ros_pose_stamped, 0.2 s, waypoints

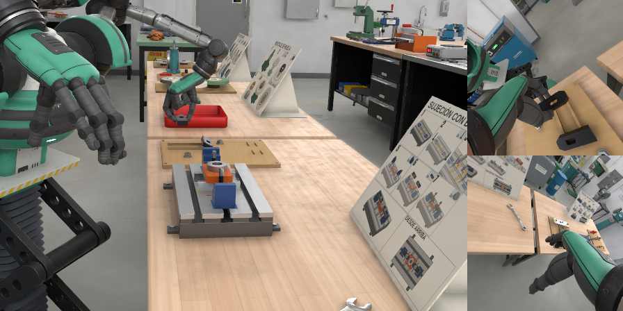R 467 -400 258, 0 1 -100, 100 0 0, 96, tips 15 -12 123, 21 106 124, 4 106 125, -13 107 122, -28 104 102. L 160 499 92, 2 1 -100, 86 51 2, 24, tips 15 -26 124, 23 -65 126, 6 -66 125, -10 -43 56, -22 -42 51. Base. Camera 880 -943 437, -34 90 -27, 93 37 4
right_pose: {position: {x: 0.4670, y: -0.4004, z: 0.2583}, orientation: {x: -0.706, y: -0.708, z: -0.001, w: 0.003}}
right_gripper: {position: 0.0960}
right_thumb: {thumb_x: 0.0150, thumb_y: -0.0120, thumb_z: 0.1231}
right_index: {index_x: 0.0211, index_y: 0.1057, index_z: 0.1242}
right_middle: {middle_x: 0.0040, middle_y: 0.1063, middle_z: 0.1253}
right_ring: {ring_x: -0.0125, ring_y: 0.1067, ring_z: 0.1216}
right_little: {little_x: -0.0281, little_y: 0.1044, little_z: 0.1022}
left_pose: {position: {x: 0.1598, y: 0.4987, z: 0.0924}, orientation: {x: 0.494, y: 0.869, z: 0.008, w: 0.005}}
left_gripper: {position: 0.0241}
left_thumb: {thumb_x: 0.0151, thumb_y: -0.0263, thumb_z: 0.1244}
left_index: {index_x: 0.0232, index_y: -0.0653, index_z: 0.1260}
left_middle: {middle_x: 0.0060, middle_y: -0.0656, middle_z: 0.1253}
left_ring: {ring_x: -0.0100, ring_y: -0.0430, ring_z: 0.0557}
left_little: {little_x: -0.0219, little_y: -0.0421, little_z: 0.0506}
base: {forward: 0.0000, left: 0.0000, turn_left: 0.000}

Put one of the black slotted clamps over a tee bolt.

right_pose: {position: {x: 0.4673, y: -0.4004, z: 0.2580}, orientation: {x: -0.706, y: -0.708, z: -0.002, w: 0.003}}
left_pose: {position: {x: 0.1711, y: 0.4830, z: 0.1281}, orientation: {x: 0.494, y: 0.869, z: 0.006, w: 0.005}}
left_gripper: {position: 0.0092}
left_thumb: {thumb_x: 0.0182, thumb_y: -0.0540, thumb_z: 0.1148}
left_index: {index_x: 0.0211, index_y: -0.0487, index_z: 0.1207}
left_middle: {middle_x: 0.0055, middle_y: -0.0522, middle_z: 0.1200}
left_ring: {ring_x: -0.0102, ring_y: -0.0432, ring_z: 0.0556}
left_little: {little_x: -0.0212, little_y: -0.0413, little_z: 0.0512}
base: {forward: -0.0001, left: -0.0001, turn_left: 0.000}
